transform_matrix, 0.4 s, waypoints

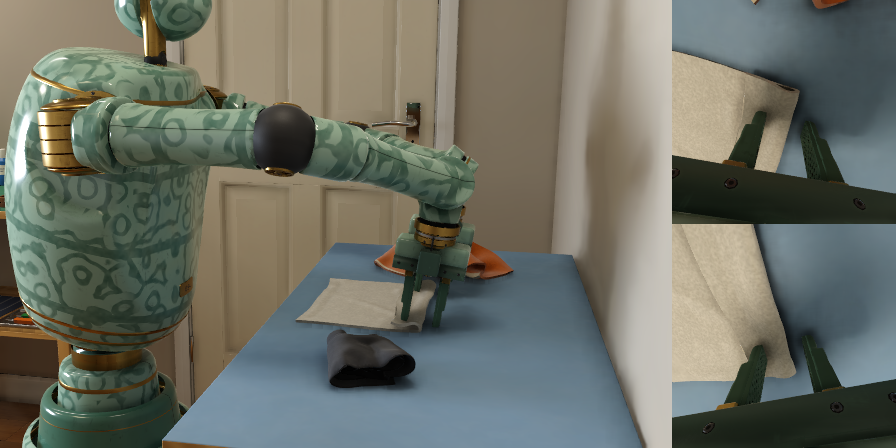R 583 -87 819, -14 0 -99, 99 -3 -14, 38. L 586 87 816, -13 1 -99, 99 -2 -13, 38. Base. Camera 684 -1292 1217, -19 96 -21, 98 20 1
right matrix: 0.029 0.990 -0.138 0.583 1.000 -0.030 -0.001 -0.087 -0.006 -0.138 -0.990 0.819; gripper: 0.038
left matrix: 0.017 0.991 -0.135 0.586 1.000 -0.016 0.010 0.087 0.008 -0.135 -0.991 0.816; gripper: 0.038
base: 0.000 0.000 0.000

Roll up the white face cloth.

right matrix: 0.030 0.990 -0.139 0.582 1.000 -0.030 -0.002 -0.087 -0.006 -0.139 -0.990 0.813
left matrix: 0.018 0.990 -0.137 0.585 1.000 -0.017 0.011 0.087 0.008 -0.137 -0.991 0.814
